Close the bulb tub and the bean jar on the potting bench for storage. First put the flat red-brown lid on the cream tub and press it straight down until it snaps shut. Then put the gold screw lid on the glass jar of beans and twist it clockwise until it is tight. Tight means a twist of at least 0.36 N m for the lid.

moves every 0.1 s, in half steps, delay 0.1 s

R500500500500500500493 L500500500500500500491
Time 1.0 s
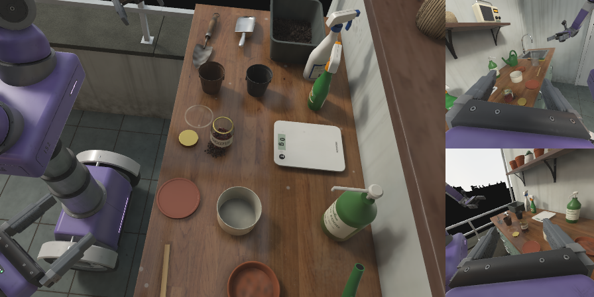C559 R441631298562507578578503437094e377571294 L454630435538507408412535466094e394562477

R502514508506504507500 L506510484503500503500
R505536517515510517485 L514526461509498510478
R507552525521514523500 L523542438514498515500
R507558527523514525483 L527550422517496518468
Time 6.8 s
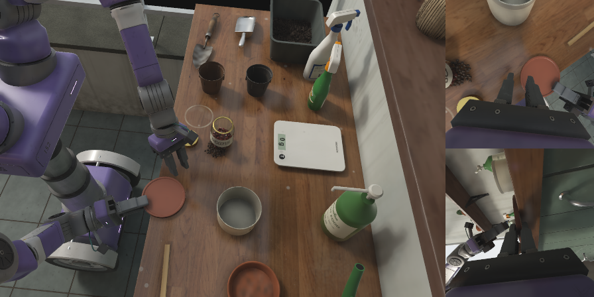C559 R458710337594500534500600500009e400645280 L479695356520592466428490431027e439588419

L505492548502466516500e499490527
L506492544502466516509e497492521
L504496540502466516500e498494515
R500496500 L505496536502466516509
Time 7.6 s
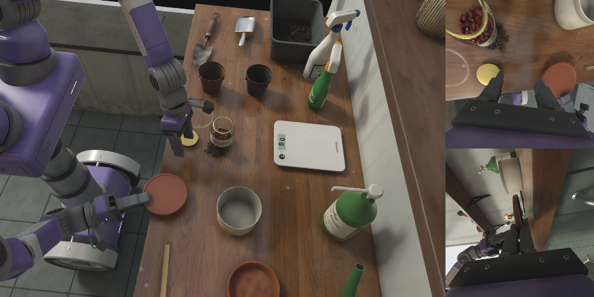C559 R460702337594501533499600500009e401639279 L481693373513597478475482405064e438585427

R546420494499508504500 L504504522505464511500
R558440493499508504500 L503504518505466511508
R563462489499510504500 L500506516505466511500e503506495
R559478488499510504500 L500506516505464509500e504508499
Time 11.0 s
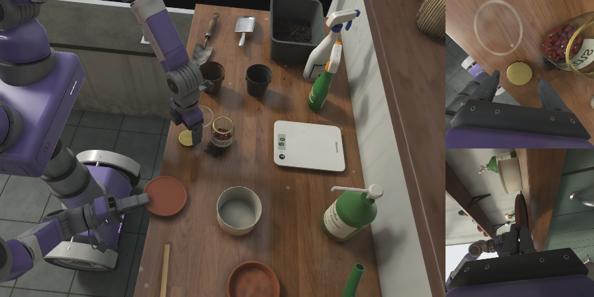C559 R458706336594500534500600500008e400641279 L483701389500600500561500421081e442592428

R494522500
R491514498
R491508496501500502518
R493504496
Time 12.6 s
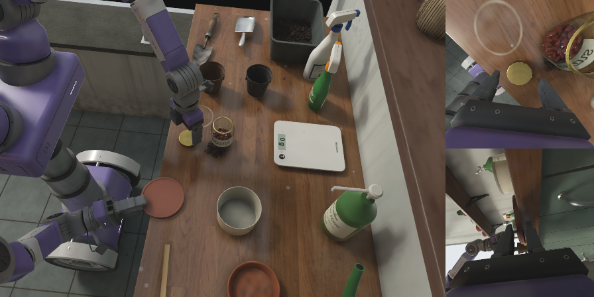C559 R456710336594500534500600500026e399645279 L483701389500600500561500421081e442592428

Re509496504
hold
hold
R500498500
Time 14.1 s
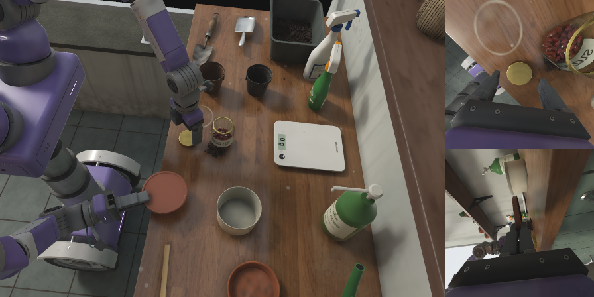C559 R461696335595502532498600500008e400634278 L483701389500600500561500421081e442592428

R560440492499508504500
R563462489499510504500
R560478490499510504500
R551488491499508504500
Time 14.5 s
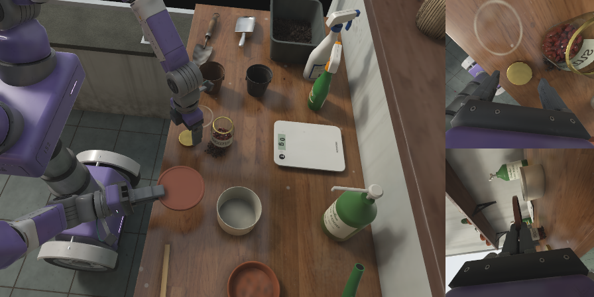C559 R473685333597505526495600499008e403619280 L483701389500600500561500421081e442592428

R540494494499506504500
R520498497
R506500498500502500500
hold
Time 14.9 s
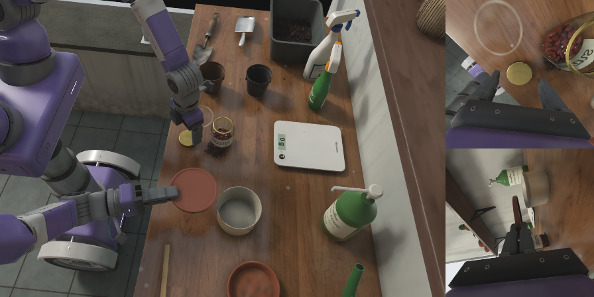C559 R480684332597507522493600499008e406616282 L483701389500600500561500421081e442592428

hold
hold
R500500500
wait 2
R527500493499498502500 L500524500
R555500488499494504500 L500546500
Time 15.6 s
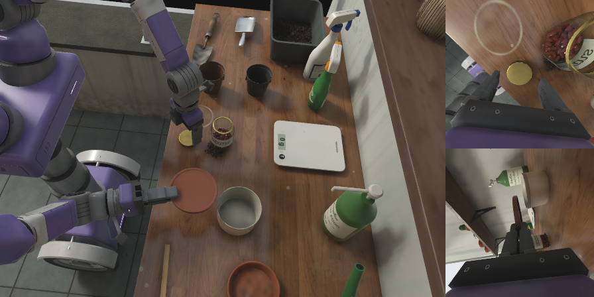C559 R480684332597508522493600499008e406617282 L483701389500600500561500421081e442592428

R578500481498490507500 L501550502
R587500479496490509500 L502538501499500498460
R589500478496490509500 L500520500499500498460
R586504479498492507500 L498506501500500500460
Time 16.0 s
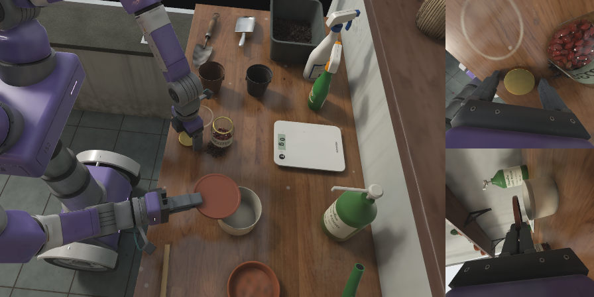C559 R497684328595513529488599497008e410613286 L483710390500600500561500421081e444598426

R570512481500494506500 L500500500
R552520486499496504500 L502500499500498500460
R527522493 L500500500500500500460
R508522498 L500496500500498500490
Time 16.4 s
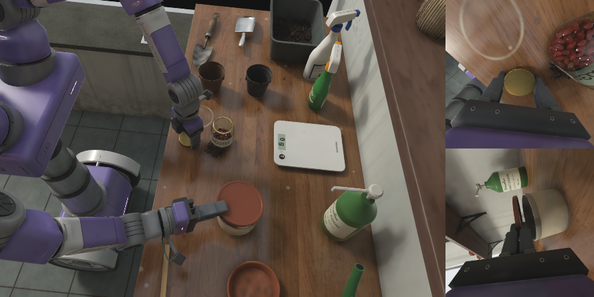C559 R511687324593516533484599495008e414616289 L483711390500600500562500421059e445598426

R496514499 L502472499500486500490
R491504496500500500510 L506446498500474500490
R491500498500500500506 L506428500500466500500e483460515
R496500499 L506424500500464500500e482460519
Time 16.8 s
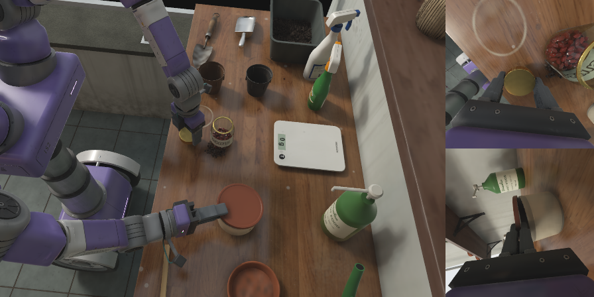C559 R510689323593516532484599495008e415619289 L484703389500600500571500430059e443594426

R500500500 L508424500500464500500e482462517
R499500498 L508424498501462502500e484468517
R488498495 L510430497501462502500e485474512
R477496492 L515440500500462500500e489482511
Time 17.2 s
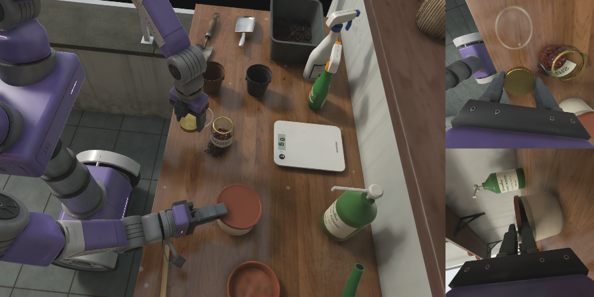C559 R510689323593516532484599495014e415618289 L485686389500600500588500452059e439586430

R473494491 L523458500500464500500e500498508
R475492492498500501500 L533478500500464500500e508512500
R486488493487500507500 L541494499500462500500e515524494
R495484497476500512500 L545502498500462500500e517532493
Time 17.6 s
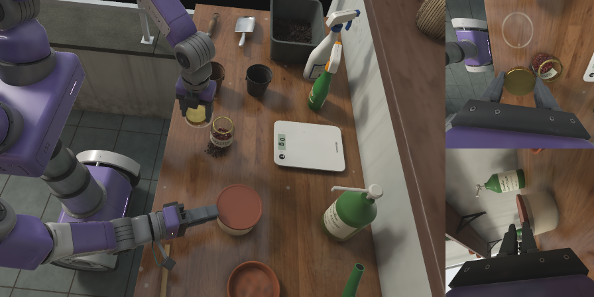C559 R504688322593518532483598494014e412616287 L491679389500600500598500478059e439585431

R502480501469498515500 L545502498499464498500e518534489
R507486504467496515496 L546504500499464498500e517536487
R511490503466494513500 L545504498500464500500e514538484
R514496505468492511494 L545504498500464500500e516542483
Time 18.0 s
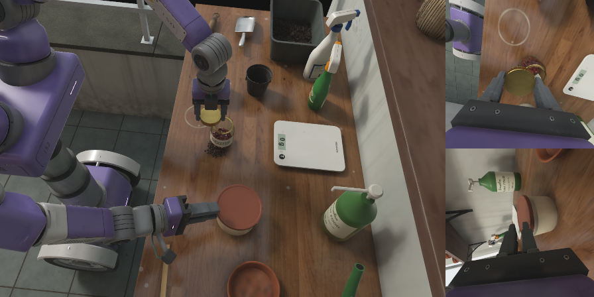C559 R505684322590534528473592471013e413603291 L501679389500600500600500506059e443593429

R516498506468492511500 L541502499500466500500
R518500506466492511500 L535502501499470498500
R518500506466492511500 L521502501499482498500
R516500504468490513500
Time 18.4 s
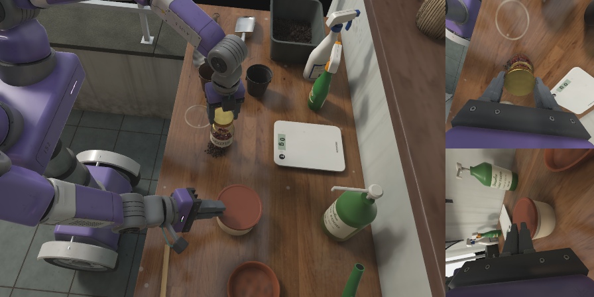C559 R509684323585548523469580448007e416595299 L509680389500600500596500529059e446601425

R516498504468490513500
R516498504468490513493
R517500508469488515500
R518500506469486515500
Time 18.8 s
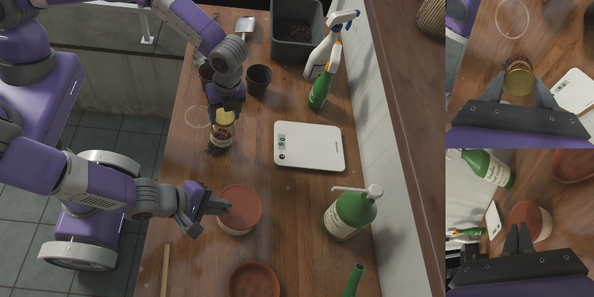C559 R512684324578561516467562429007e420589308 L509680389500600500595500530059e446602425

R518500506471486514500
R516500504471486516500
R516502506472484518500
R519502507474484517500
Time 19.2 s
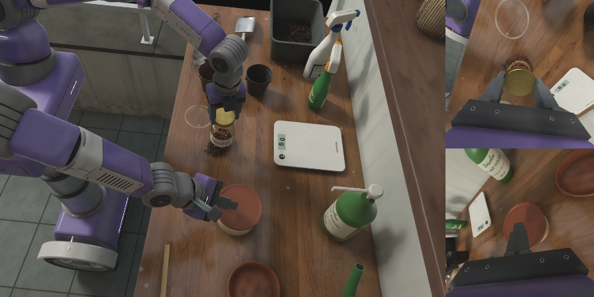C559 R516684325568572510469541414000e424587317 L509680389500600500595500530059e446602425

R518502506474484517500
R518500506474484517500
R516502506474484517500
R516500504474484517500
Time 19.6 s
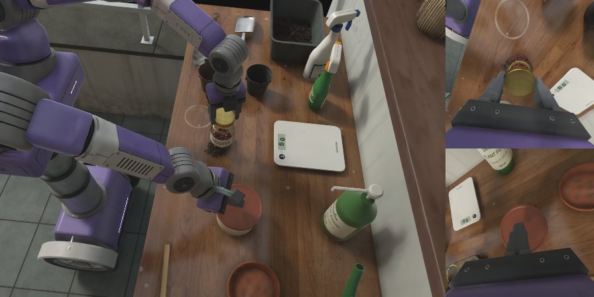C559 R520684326557582502476519405000e427589321 L509680389500600500595500530059e446602425

R516500504476484517500
R516500504479486514500
R509502502487492507500
R502500501
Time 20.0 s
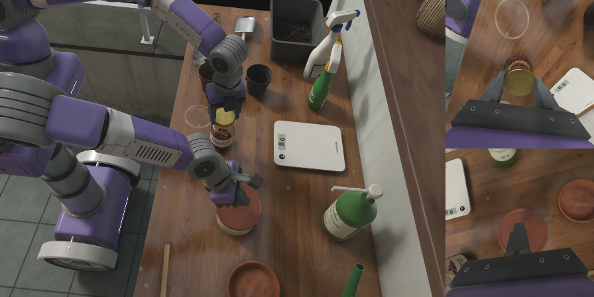C559 R523684327547588494486501401000e431593324 L509680389500600500595500530059e446602425

hold
hold
hold
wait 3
R525504491499510498500
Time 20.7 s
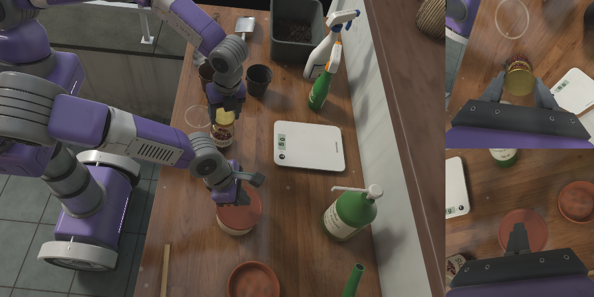C559 R523684327547588493486500401000e431593325 L509680389500600500595500530059e446602425

R551508482499520496500
R570516475499522496500
R575518472499520496500
R556526477499516496500
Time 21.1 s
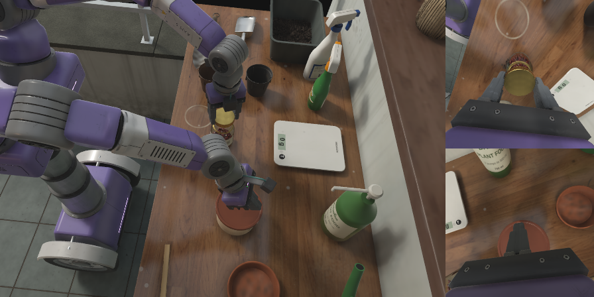C559 R532686324548587488475500403000e436603328 L509680389501600500595500530059e446602425

R527534486499510496500
R505528497
R494516502499502498500
R488506503
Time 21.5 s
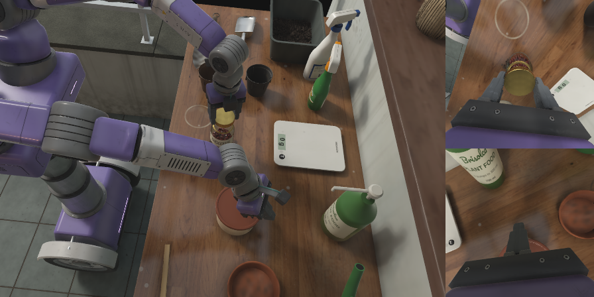C559 R539692320548586484468500405000e440616331 L509680389500600500595500530059e446602425

R486502504
R491496505
R497488503
R495478503
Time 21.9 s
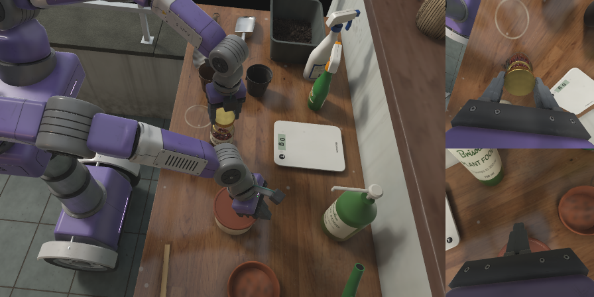C559 R537692321549586483467500406000e439612331 L509680389500600500595500530059e446602425

R485464506
R464462514
R440472524e472412512
R434486524e474422519
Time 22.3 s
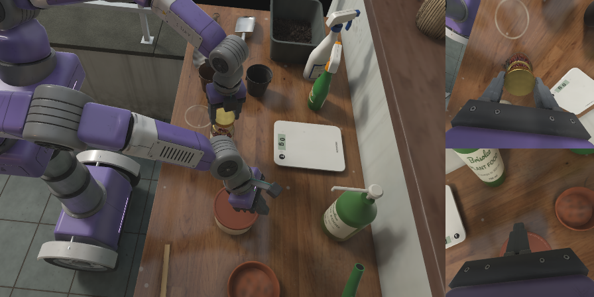C559 R533686323549586483467500406000e437603330 L509680389500600500595500530059e446602425

R444494515e478444518
R467500507
hold
hold
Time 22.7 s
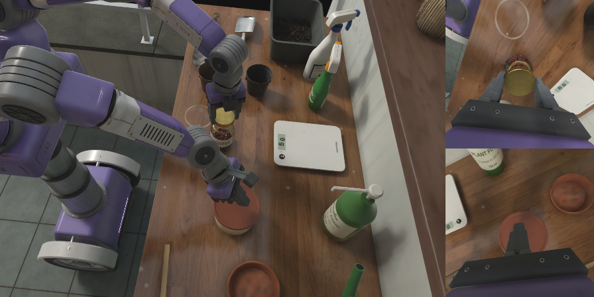C559 R522684326549585483467500406000e432590334 L509680389500600500595500530059e446602425

R500500500
hold
hold
hold
R498520501
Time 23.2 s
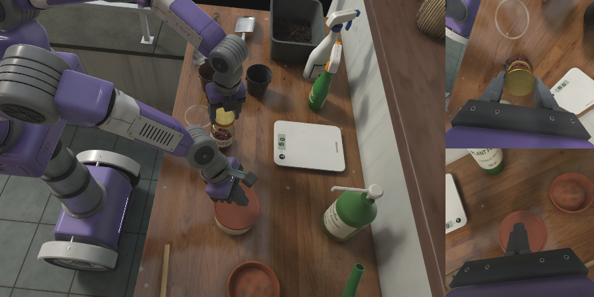C559 R522684326549586483467500406000e432590334 L509680389500600500595500530059e446602425

R496538501
R496538501
R498526501
R498512501
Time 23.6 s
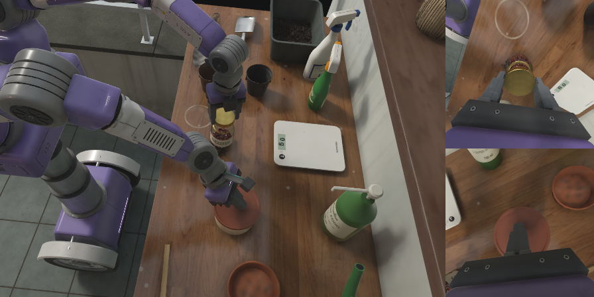C559 R521690327549586483467500406000e434593335 L509680389500600500595500530059e446602425

hold
hold
hold
R496520499
R491532498
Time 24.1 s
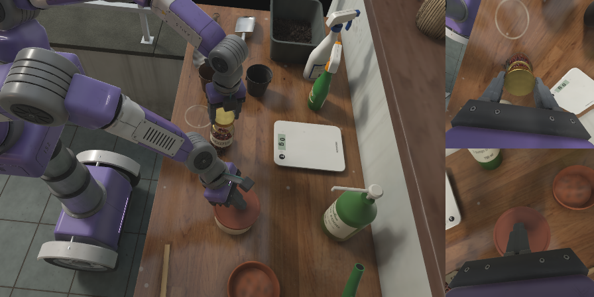C559 R521690327549585483467500406000e434593336 L509680389501600500595500530059e446602425

R487544497
R483552498
R483552498
hold
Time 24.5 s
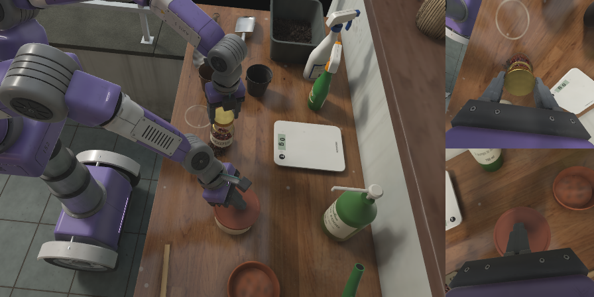C559 R521690327552584483467501405000e434593338 L508679389501600500595499530059e446602425

hold
R493526498
R500498500501500510510
R501468504503494503509
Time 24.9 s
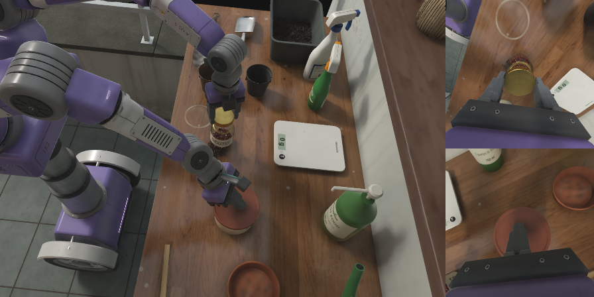C559 R521690327552584483467501405000e434593338 L508680389501600500595499530059e446602425

R497442511504486493522
R485444521506478484500
R479464528507474481526
R475482529507472480500
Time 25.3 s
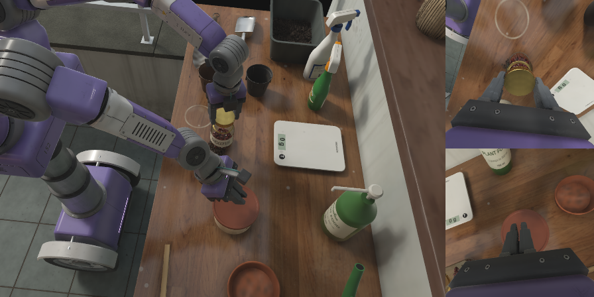C559 R520682329556582490477504403009e429586334 L509680389500600500595500530059e446602425

R475488531507472480525
R472490536506472478500e494480553
R472492536506474476514e499490542
R472496536505474474500e502500532
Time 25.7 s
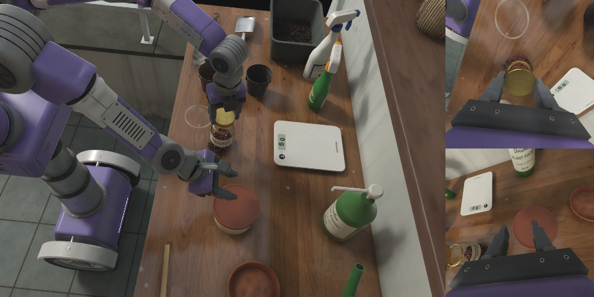C559 R514678336569572507498511401048e426579343 L509680389500600500595500530059e446602425

R475502538505474474514
R474508542503474474500
R475510548503476474514
R474514550505478472500
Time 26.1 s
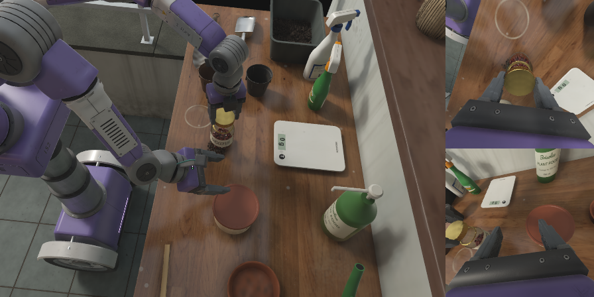C559 R508679345578558523520512403076e428580348 L509680389500600500595500530059e446602425

R477518552505478472504
R478522556502478470500
R481524561502478470500
R483530569504480470500e532570520
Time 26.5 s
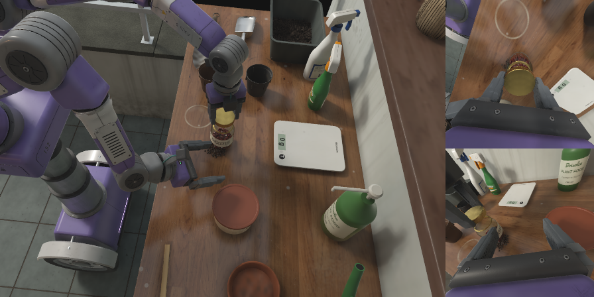C559 R503682356584540537537508408094e433589350 L509680389500600500595500530059e446602425

R485536574505482472500e530576527
R488544580503486479500e524572535
R491548583501492487500e515562541
R494542572
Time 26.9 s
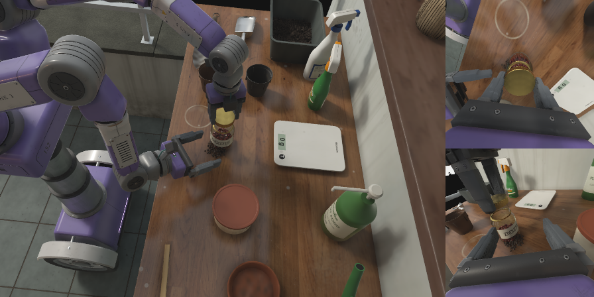C559 R500690371584523549550501413094e439604355 L509680389500600500595500530059e446602425

R497532552
R501516527
R500506508
hold
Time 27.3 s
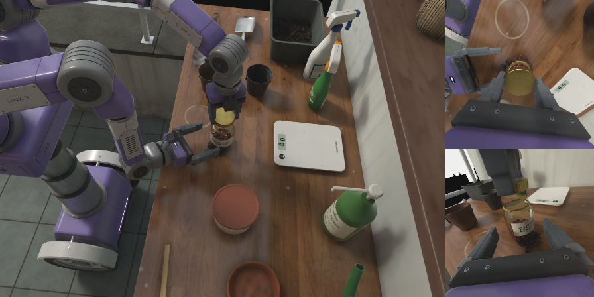C559 R500697383584521550551500414094e440611361 L509680389500600500595500530059e446602425

hold
hold
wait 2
R520504511 L500514500
R538508525 L498526501
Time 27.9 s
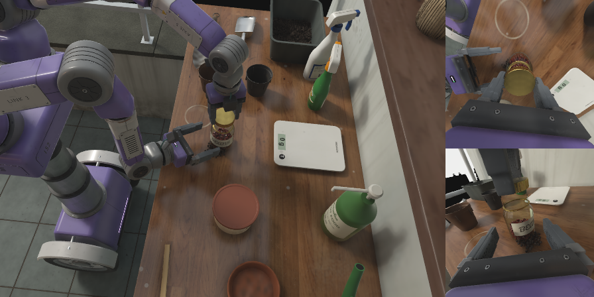C559 R500697383584521550551500414094e440611361 L509680389500600500595500530059e446602425

R548512531 L499528502
R548512531e501522518 L501520502
R539508523 L501518502
R527506516 L498524501
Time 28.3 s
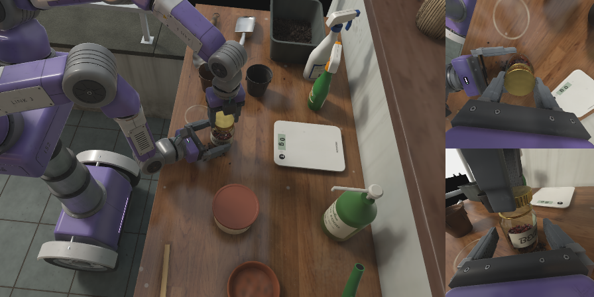C559 R509699389584521550551500414094e441615364 L509684389501600500595499530059e446603425

R516506506
L498524499
hold
R502500499500500500460
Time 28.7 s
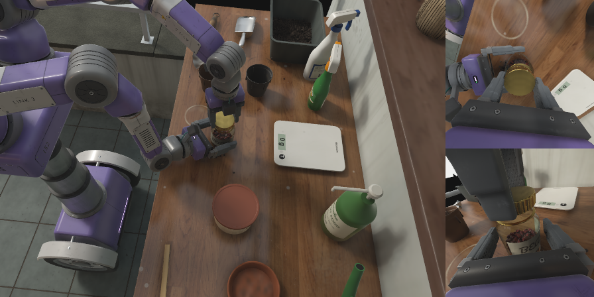C559 R513700391584521550551500414094e441616365 L509684389503600501595497530059e446603424

R502500499500500500460
R502502499500500500460
hold
R502502501500500500460
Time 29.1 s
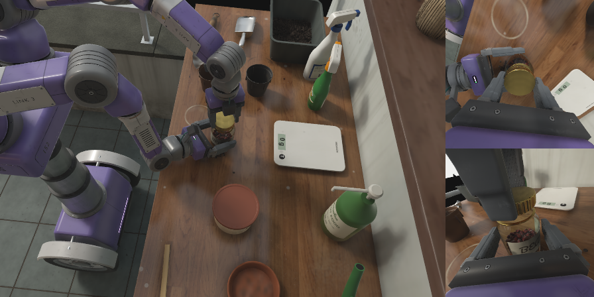C559 R512700391584521550551500414080e441616365 L509684389503600501595497530059e446603424

R502502501500500500490
R502502501500500500490
R502502501501498502490
hold
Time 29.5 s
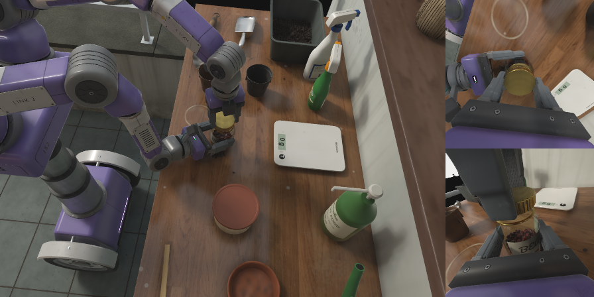C559 R512700391584521550551500414071e441616365 L509684389503600501595497530059e446603424

hold
R502502501500500500500
hold
hold
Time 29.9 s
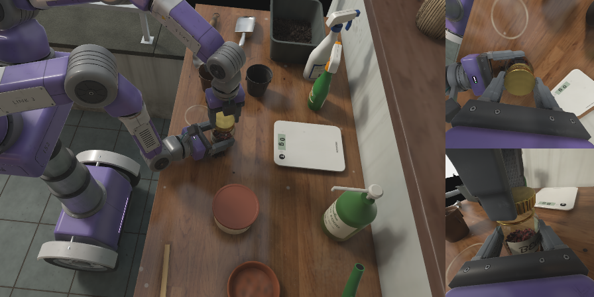C559 R512700391584521550551500414071e441616365 L509684389503600501595497530059e446603424

L496510501
L498498501
L501494502
L502492501
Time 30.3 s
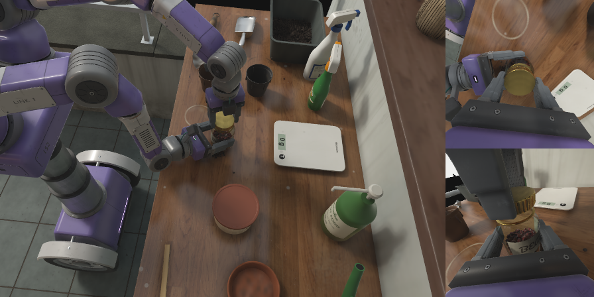C559 R512700391584521550551500414071e441616365 L509684389501600500595499530059e446603425

L502492501
hold
hold
hold
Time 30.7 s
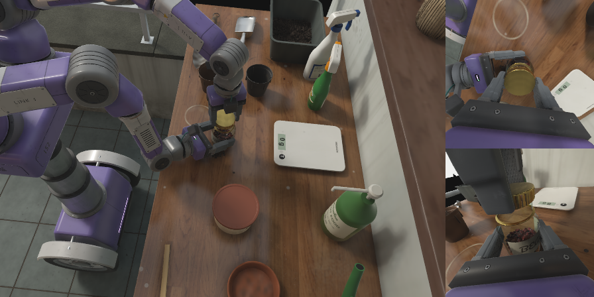C559 R513700391584521550551500414071e441616365 L509683389500600500595500530059e446604425

hold
L500502500
L501506502
L501510502
L500514500
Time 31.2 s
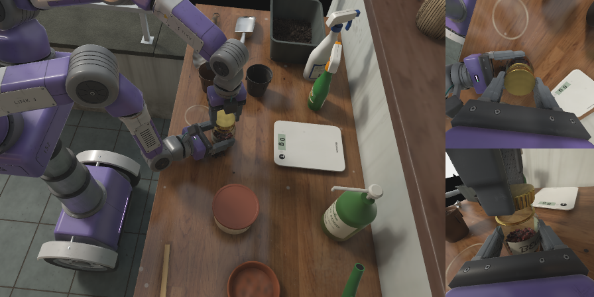C559 R513700391584521550551500414071e441616365 L510683389500600500595500530059e447604425

L500518500
L500518500
L500512500
hold
